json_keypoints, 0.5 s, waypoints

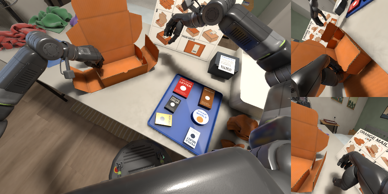R 610 -252 932, 12 35 -93, 99 3 13, 40, tips 15 19 124, 21 74 126, 4 74 125, -12 75 122, -27 77 109. L 582 121 836, 33 6 -94, -28 96 -4, 0, tips 15 -41 123, 22 -53 125, 5 -54 124, -12 -55 121, -28 -51 109. Base. Camera 144 -18 1246, 46 -14 -88, -22 -97 4
{"right": {"points": [596.4, -293.4, 1043.2, 580.7, -252.7, 927.5, 639.9, -251.0, 935.5], "thumb": [15.1, 19.5, 124.0], "index": [20.8, 74.3, 125.7], "middle": [4.1, 74.3, 125.1], "ring": [-12.2, 74.7, 121.5], "little": [-27.4, 76.8, 109.4]}, "left": {"points": [541.9, 114.1, 949.1, 578.9, 130.5, 835.7, 584.6, 111.3, 836.6], "thumb": [15.1, -41.3, 123.5], "index": [21.6, -53.2, 125.0], "middle": [5.0, -53.6, 124.2], "ring": [-12.3, -54.7, 121.2], "little": [-28.0, -50.9, 109.4]}, "base": [0.0, 0.0, 0.000]}

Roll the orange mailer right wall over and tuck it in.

{"right": {"points": [605.7, -282.1, 1023.4, 589.5, -241.0, 908.0, 648.5, -238.4, 916.0], "thumb": [15.2, 19.2, 124.0], "index": [21.6, 74.2, 125.3], "middle": [4.1, 73.7, 125.1], "ring": [-12.2, 74.8, 121.5], "little": [-27.3, 76.7, 109.4]}, "left": {"points": [540.6, 114.0, 945.5, 577.0, 130.4, 831.9, 582.7, 111.2, 832.7], "thumb": [20.2, -67.3, 110.4], "index": [19.3, -34.9, 116.6], "middle": [5.0, -46.0, 120.6], "ring": [-12.3, -53.2, 120.4], "little": [-27.9, -50.9, 109.4]}}
